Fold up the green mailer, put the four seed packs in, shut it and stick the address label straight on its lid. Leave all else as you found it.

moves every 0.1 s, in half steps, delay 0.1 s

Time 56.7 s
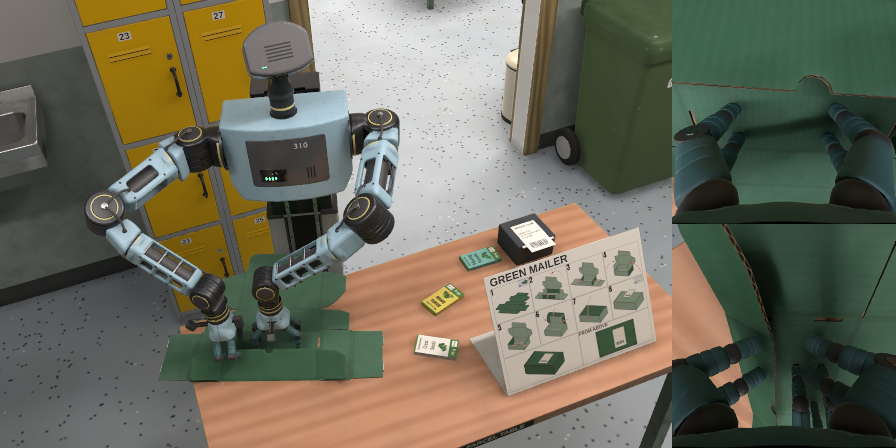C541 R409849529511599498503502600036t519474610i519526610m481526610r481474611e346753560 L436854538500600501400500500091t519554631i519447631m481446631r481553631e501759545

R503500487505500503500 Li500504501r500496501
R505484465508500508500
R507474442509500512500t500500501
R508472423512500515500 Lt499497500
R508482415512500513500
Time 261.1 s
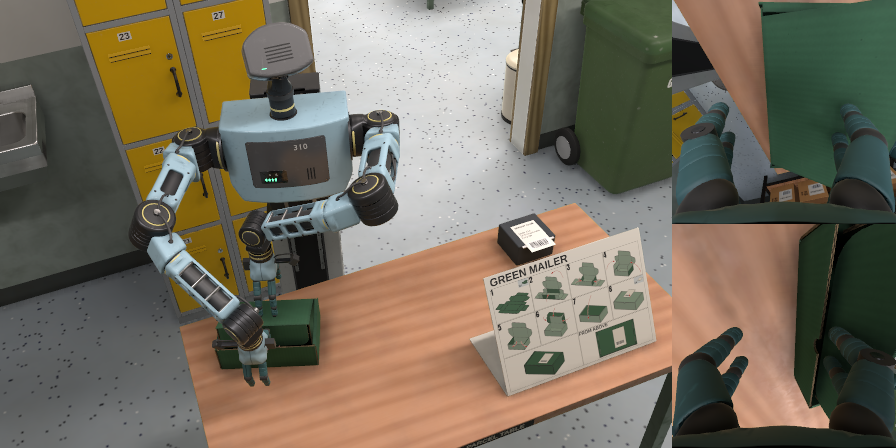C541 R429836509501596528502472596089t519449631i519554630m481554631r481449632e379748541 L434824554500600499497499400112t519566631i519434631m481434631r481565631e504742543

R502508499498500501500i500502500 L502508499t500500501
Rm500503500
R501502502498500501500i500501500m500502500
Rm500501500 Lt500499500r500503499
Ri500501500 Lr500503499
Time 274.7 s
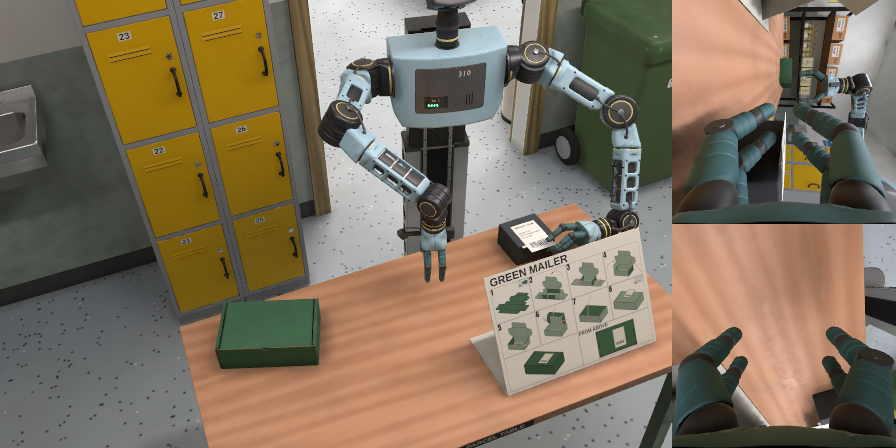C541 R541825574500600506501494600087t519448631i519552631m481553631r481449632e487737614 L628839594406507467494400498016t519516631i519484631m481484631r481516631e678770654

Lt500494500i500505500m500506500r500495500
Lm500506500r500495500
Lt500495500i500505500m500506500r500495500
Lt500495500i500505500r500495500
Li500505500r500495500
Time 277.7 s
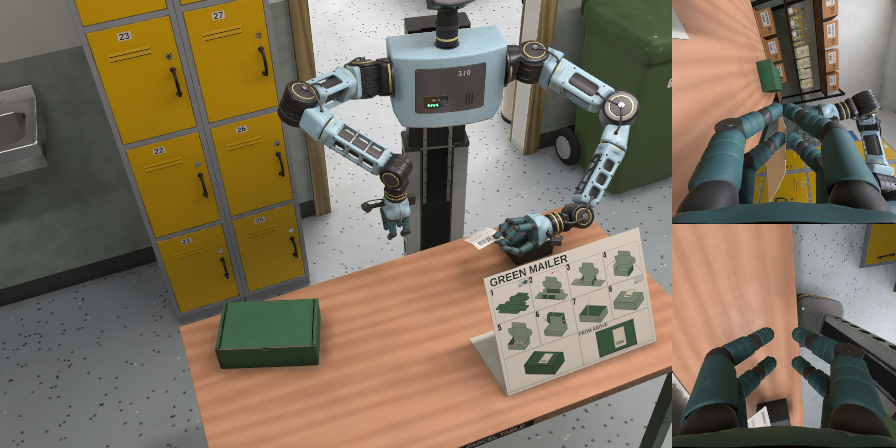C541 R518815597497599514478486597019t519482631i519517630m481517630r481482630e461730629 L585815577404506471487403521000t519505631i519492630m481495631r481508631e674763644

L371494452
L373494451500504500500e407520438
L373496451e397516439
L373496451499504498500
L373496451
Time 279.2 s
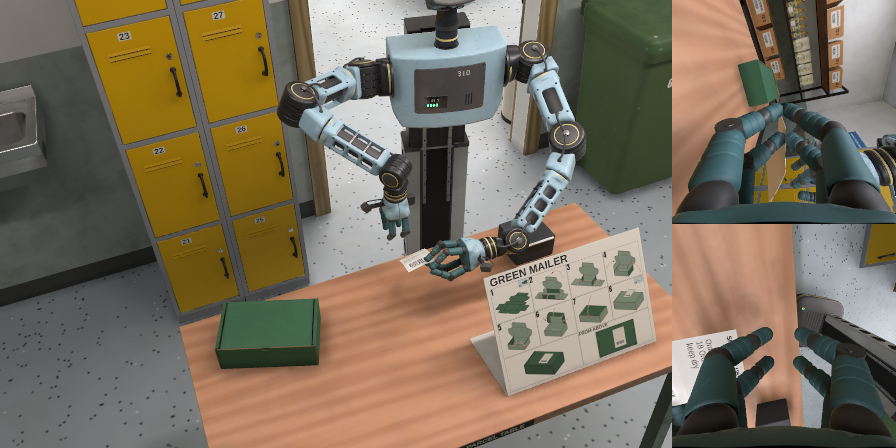C541 R518815597497599514478486597022t519481631i519519631m481518631r481481631e461730629 L539813559403506477488403522000t519505631i519492630m481495631r481508631e635771624

hold
hold
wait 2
Lt500499499
B501499499
B502498499
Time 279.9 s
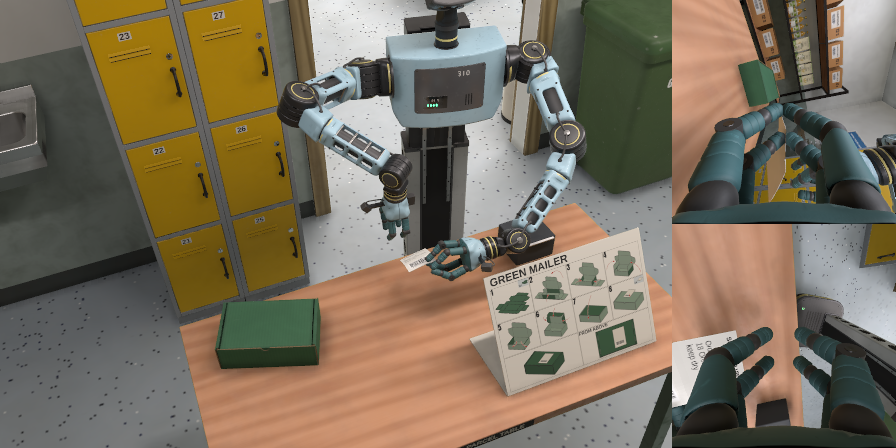C541 R518815597497599514478486597022t519481631i519519631m481518631r481481631e461730629 L540813559403506477488403522000t519505631i519492630m481495631r481508631e636771624

Lt500498499 B502497498
B503496497
B504495496
B505494496
R501500502 B505494496
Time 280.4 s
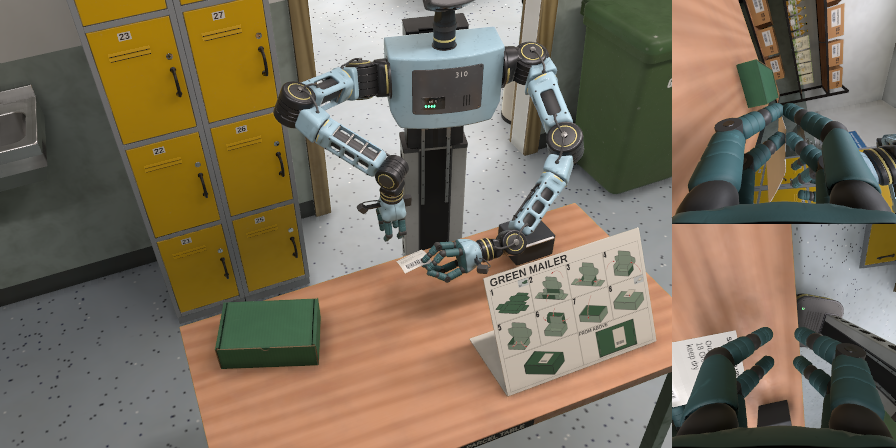C541 R515815596497599514479486597022t519481631i519519631m481518631r481481631e459730629 L537813558403506477489403522000t519505630i519492630m481495631r481508631e634771622

B506493495
B506492495
B506492495
B506492494
B507491494
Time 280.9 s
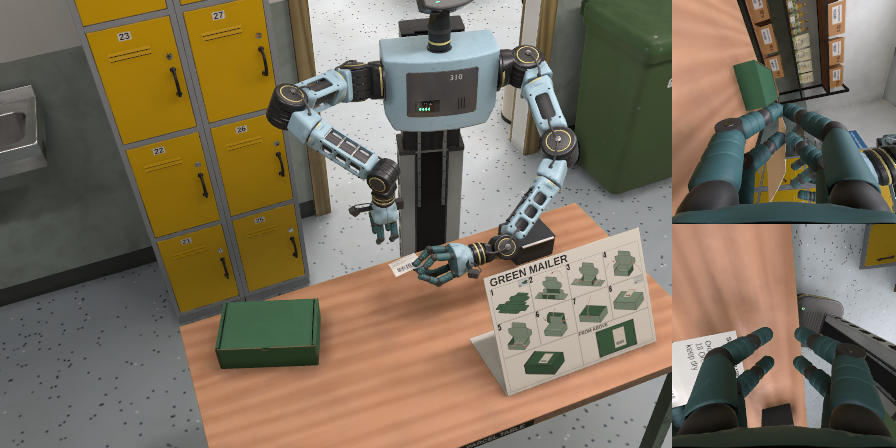C541 R510815594497599514480486597022t519481631i519519631m481518631r481481631e455730627 L531813555402506479489403522000t519505630i519492630m481495631r481508631e629771617

B507491494
Lt500497499i500504499 B507491494
L501500502 B507492494
B507492494
B506492494
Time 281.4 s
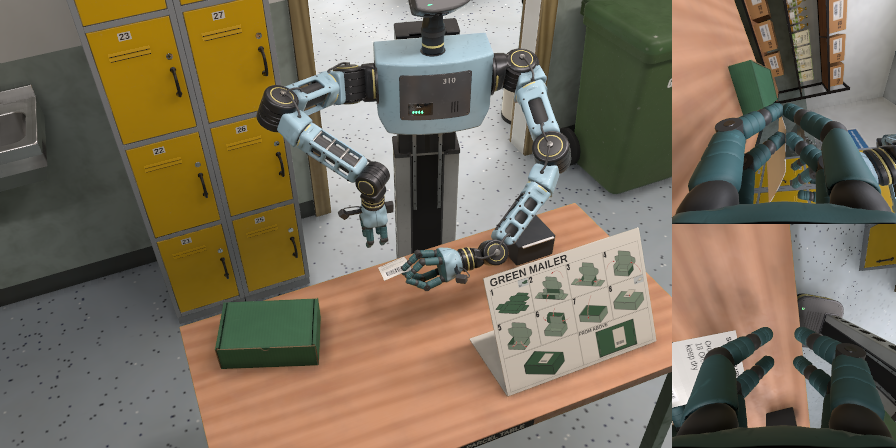C541 R503815591498599514483486597022t519481631i519519631m481518631r481481631e449730626 L523813552402506481489403523000t519505630i519492630m481495631r481508631e623771612

Lt500498499 B506492495
B506493496
B505494496
B504495496
Lt500498499 B503496497
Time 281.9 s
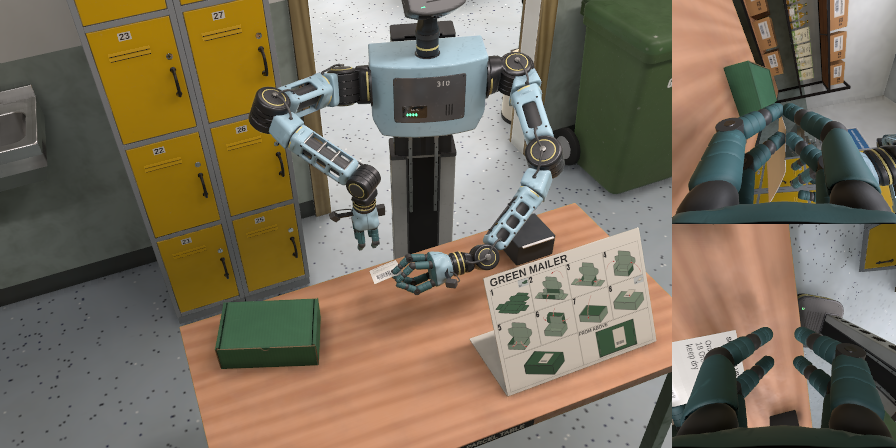C541 R498815589498599514484486598022t519481631i519519631m481518631r481481631e444730625 L517813550402506483490403523000t519505630i519492630m481495631r481508631e617771608

Lm500504498 B503496498
B502497498
hold
Li500503498
B501499499
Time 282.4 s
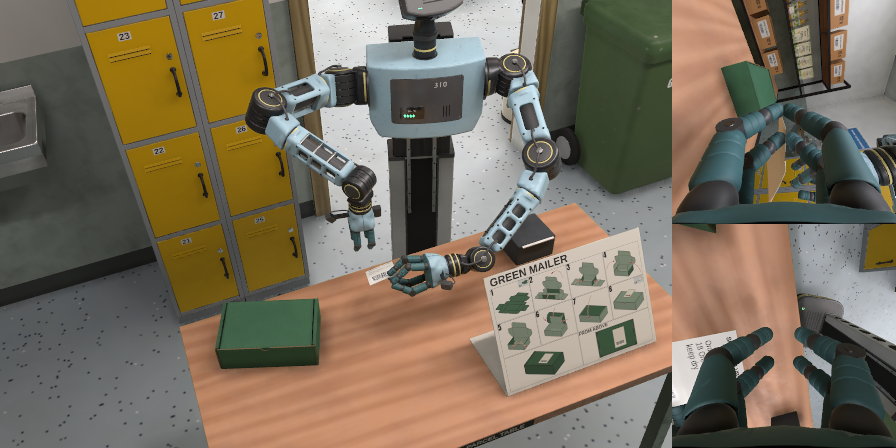C541 R496815589498599514485486598022t519481631i519519631m481518631r481481631e442730625 L515813549402506484490403523000t519505630i519492630m481495631r481508631e615771606

B502498499
Li500503499 B502497498
B503496497
B504495496
B505494496
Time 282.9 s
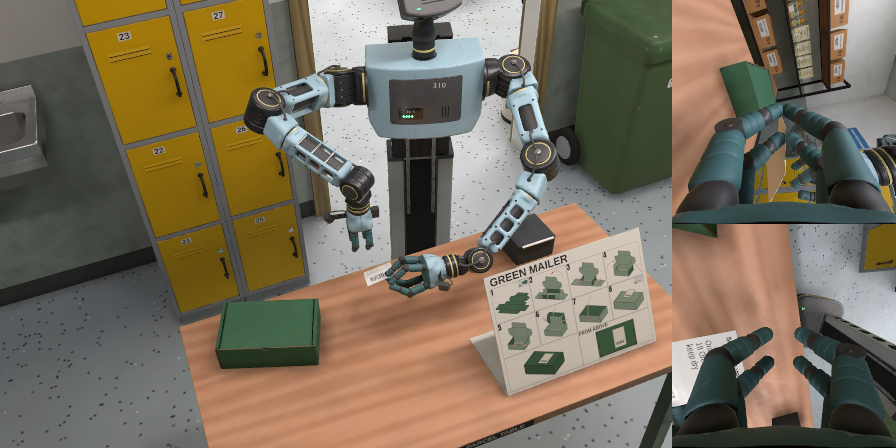C541 R494815588498599514486486598022t519481631i519519631m481518631r481481631e440730624 L513813548401506484490403523000t519505630i519492630m481495631r481508631e613771605

B505494496
B506493495
B506492495
B507491494
B507491494
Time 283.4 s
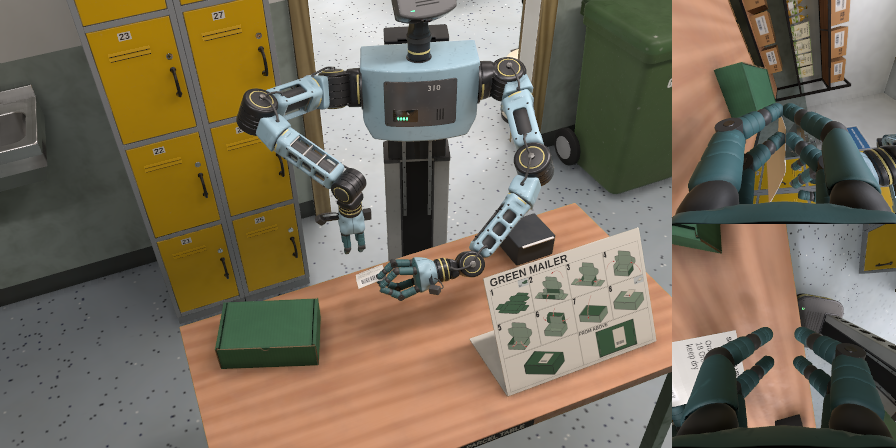C541 R489815586498599514487486598022t519481631i519519631m481518631r481481631e436730624 L507813546401506486491403523000t519505630i519492630m481495631r481508631e609771602

B507492494
B507492494
B507491494
B506491494
B506492495
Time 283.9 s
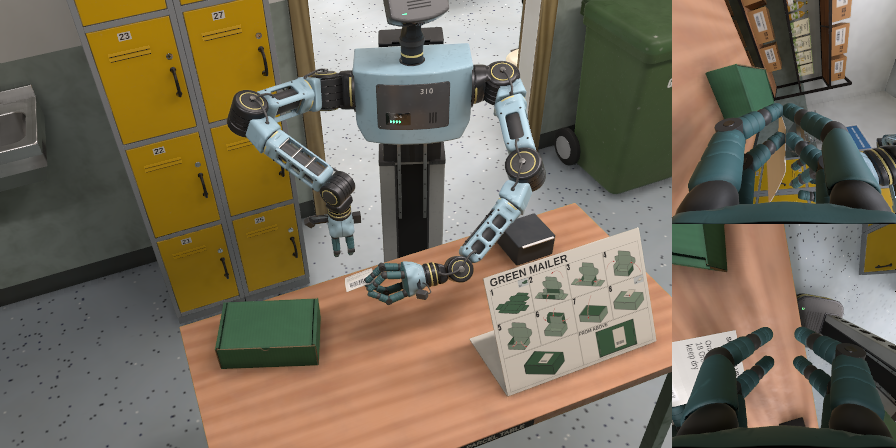C541 R482815584498599514489486598022t519481631i519519631m481518631r481481631e430730623 L499813544401506488491403523000t519505630i519492630m481495631r481508631e602771597

B506493495
B506493495
B505494496
B504495496
B503496497
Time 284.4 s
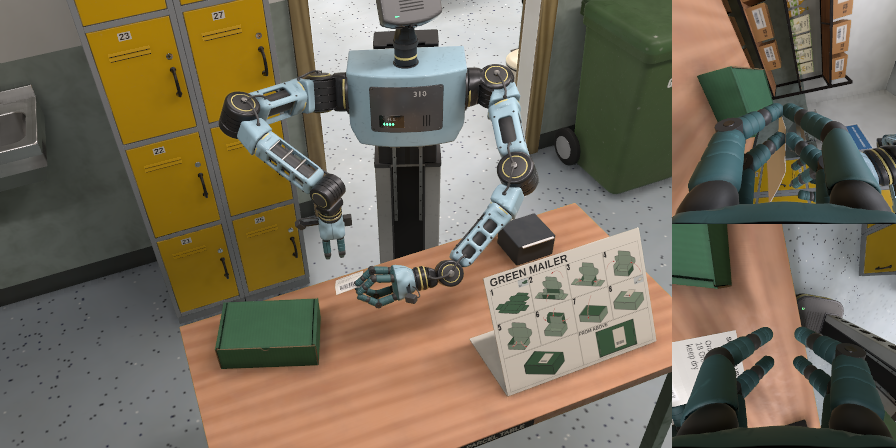C541 R476815583499599514491486599022t519481631i519519631m481518631r481481631e425730622 L493813542401506490491403523000t519505630i519492630m481495631r481508631e597771593

B502497498
B502498499
hold
hold
B501499499
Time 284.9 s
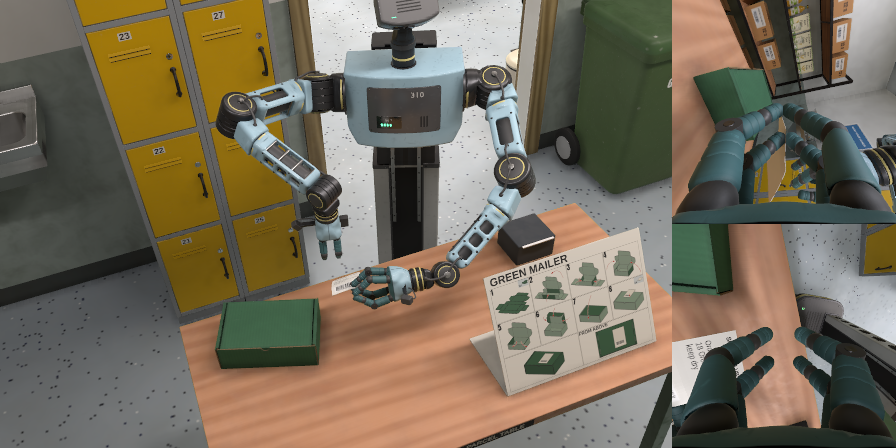C541 R475815582499599514492486599022t519481631i519519631m481518631r481481631e423730622 L491813541401506490492403524000t519505630i519492630m481495631r481508631e595771592

B502497498
B503496497
Li500504499 B503495497
B504495496
B505494496
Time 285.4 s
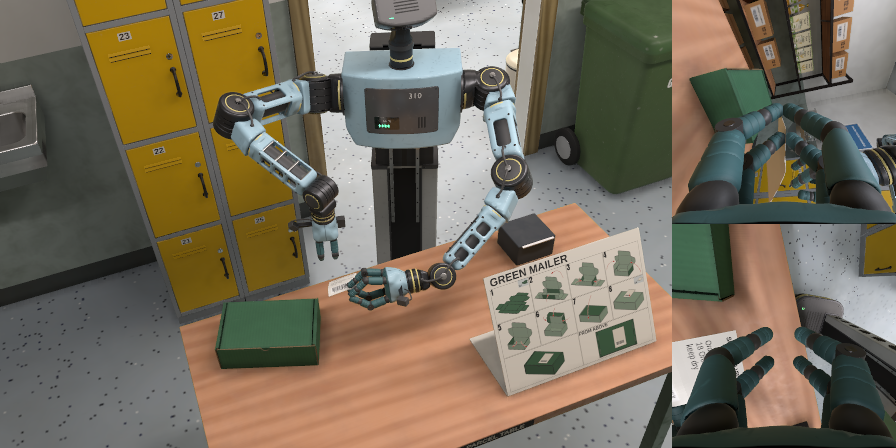C541 R472815582499599514492486599022t519481631i519519631m481518631r481481631e421730621 L488813541401506491492403524000t519505630i519492630m481495631r481508631e592771590

B506493495
B506492495
B506492494
B507492494
B507491494
